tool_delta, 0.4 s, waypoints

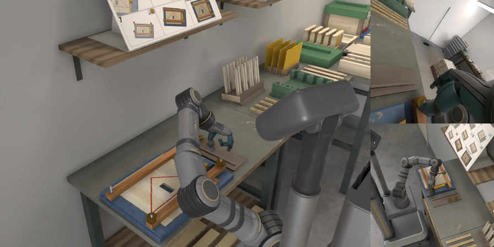R 113 703 966, 0 100 1, 100 0 -2, 25, tips 12 13 104, 13 65 105, 5 36 62. Base. Camera 807, 0 53 85, 100 1 0

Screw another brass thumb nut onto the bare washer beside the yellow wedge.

R533497490500500441499t500500500i500500500m500500500
